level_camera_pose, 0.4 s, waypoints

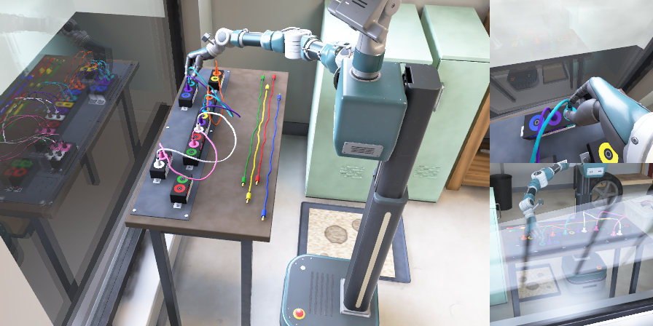R -224 1039 1624, -34 81 -47, -77 4 64, 1, tips 13 35 125, 17 58 127, 6 45 63, -10 43 56, -22 42 51. Base. Camera 1120, 0 69 73, 100 0 0
R444760656466581453423504564001t500500500i500500500m500500500r500500500l500500500 B500500500

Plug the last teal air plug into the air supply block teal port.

R444761656466582453423504564000t503515496i502484494l501500500
